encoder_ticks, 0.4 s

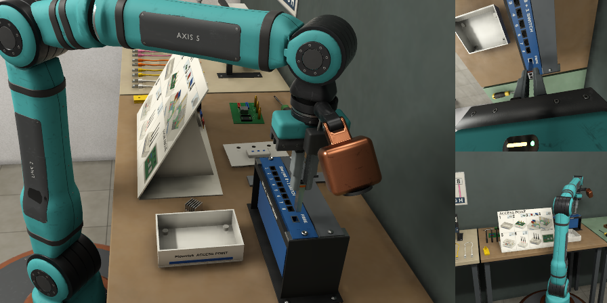R joints -7 -3 91 0 92 55, 616 65 216, 0 0 -100, 75 66 0, 10. Base. Camera 847 -574 660, -43 74 -51, 85 53 5
1972,2010,3085,2048,3097,2677,10,0,0,2048

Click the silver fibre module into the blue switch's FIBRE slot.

1972,2008,3098,2048,3086,2677,0,0,0,2048
